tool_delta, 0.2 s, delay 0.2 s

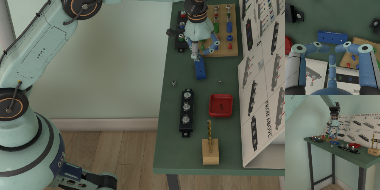R 60 889 1056, 1 100 0, 38 0 92, 15, tips 0 -16 132, 14 7 133, -13 8 133. Camera 958, -11 70 71, 99 15 0

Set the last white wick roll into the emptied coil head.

R516523527500501493499t500500500i500500500m500500500
